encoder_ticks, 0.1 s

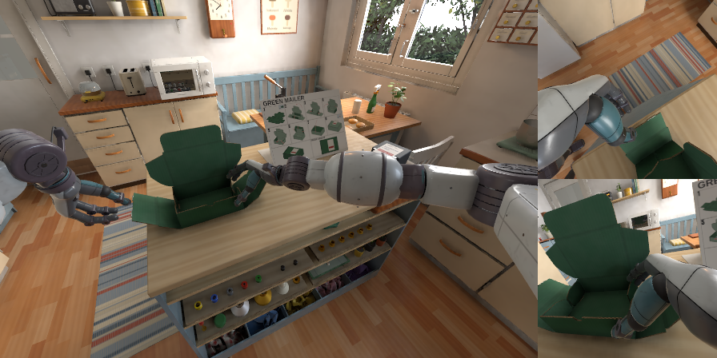R joints 92 55 -84 104 44 -22 88, 792 -103 62, 13 72 -69, 99 -5 13, 106, tips 21 -5 153, 30 122 154, 5 121 154. L joints 87 53 -58 106 65 -92 141, 760 246 111, 26 -60 -76, -9 -80 60, 37, tips 21 -29 153, 30 -86 155, 6 -87 154. Torso joints 458. Base. Head -19 38. Camera 206 -28 550, 75 -26 -61, -33 -95 0
3097,2672,1088,3234,2543,1802,3053,106,21,-5,153,30,122,154,5,121,154,3041,2650,1389,3253,2790,996,3648,37,21,-29,153,30,-86,155,6,-87,154,458,0,0,2048,1832,2479

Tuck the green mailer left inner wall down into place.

3108,2666,1071,3223,2569,1802,3041,91,19,4,154,24,114,155,7,122,155,3018,2667,1371,3242,2776,1042,3635,38,21,-29,153,30,-86,155,6,-87,154,458,0,0,2048,1833,2479
